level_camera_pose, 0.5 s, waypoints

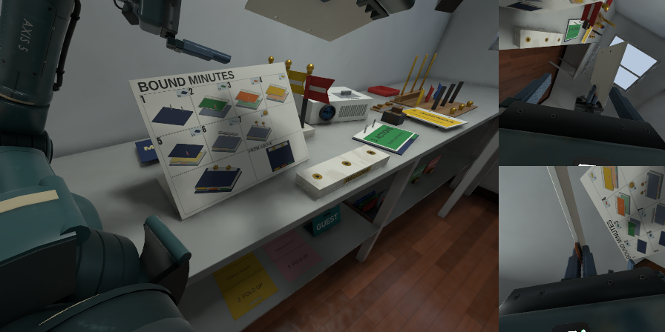R 120 -49 412, -54 22 81, -20 91 -37, 6. L -33 -13 401, 88 33 35, 19 -91 38, 110. Base. Head 43 34. Camera 352, 0 56 83, 100 0 0
R530488353446522581480591463006 L492497350588533535519409538110 B500500500 E500500

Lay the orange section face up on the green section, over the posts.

R530487353446521581480591463000 B503495506
